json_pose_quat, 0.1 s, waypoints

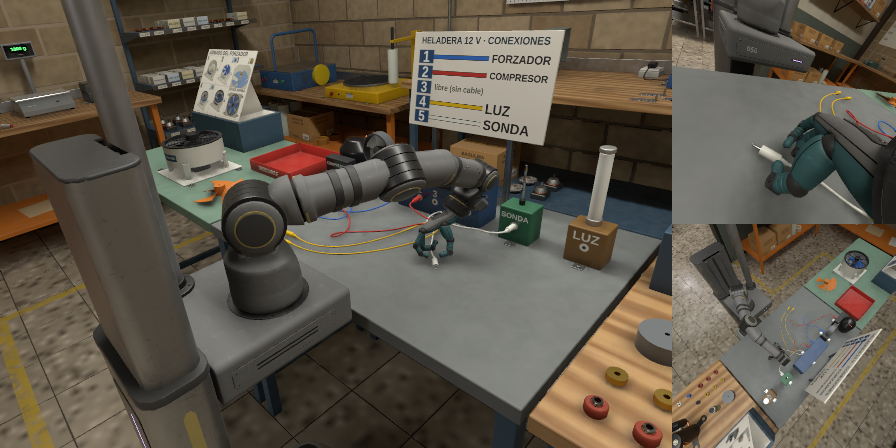R 458 -74 11, -30 -26 -92, -66 75 0, 12, tips 14 22 90, 14 57 92, 5 36 62. Base. Camera -266 -611 573, 56 69 -46, 74 -67 -9
{"arm": {"position": [0.458, -0.074, 0.011], "rotation": [0.190, 0.345, -0.916, 0.072], "gripper": 0.012, "thumb": [0.014, 0.022, 0.090], "index": [0.014, 0.057, 0.092], "middle": [0.005, 0.036, 0.062]}, "base": [0.000, 0.000, 0.000]}

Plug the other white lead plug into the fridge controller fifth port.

{"arm": {"position": [0.454, -0.077, 0.004], "rotation": [0.190, 0.349, -0.915, 0.073], "gripper": 0.013}}
